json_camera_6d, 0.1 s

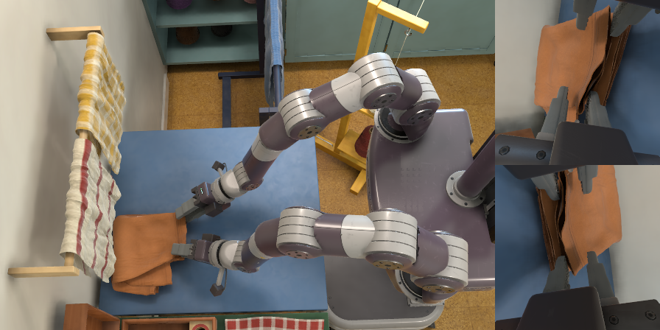R -168 133 1466, -76 48 43, -61 -30 -73, 26. L -173 223 1422, -79 4 62, 60 30 74, 26. Base. Camera 2246, -5 -40 -91
{"right": {"position": [-0.168, 0.133, 1.466], "rotation": [0.222, 0.822, -0.524, -0.609, -0.303, -0.733], "gripper": 0.026}, "left": {"position": [-0.173, 0.223, 1.422], "rotation": [0.161, -0.952, 0.261, 0.597, 0.304, 0.742], "gripper": 0.026}, "base": [0.000, 0.000, 0.000]}

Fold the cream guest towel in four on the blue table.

{"right": {"position": [-0.157, 0.127, 1.463], "rotation": [0.218, 0.819, -0.531, -0.630, -0.298, -0.717], "gripper": 0.026}, "left": {"position": [-0.161, 0.223, 1.417], "rotation": [0.157, -0.953, 0.259, 0.618, 0.300, 0.727], "gripper": 0.026}, "base": [0.000, 0.000, 0.000]}
